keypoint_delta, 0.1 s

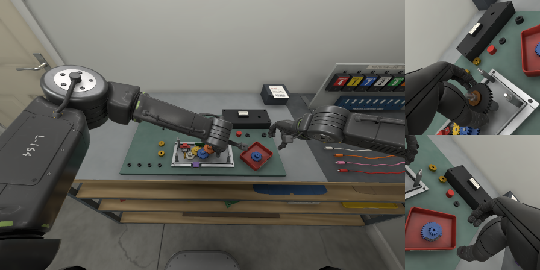R 262 430 347, 0 100 0, -16 0 99, 44, tips 12 11 104, 20 67 105, 5 68 105, -8 34 56, -18 33 50. L 62 468 354, -2 100 0, -18 0 -98, 51, tips 11 -8 105, 20 -71 106, 6 -72 106, -9 -36 47, -18 -35 43. Base. Head 0 49. Camera 557, 0 75 66, 100 0 0

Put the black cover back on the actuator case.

R500500500501500495499500504t500500500i500500500m500500500r500500500l501500500 L500504499502500515497500485t502489499i499507500m499505499r500501500l500500500 B500500500 E500500
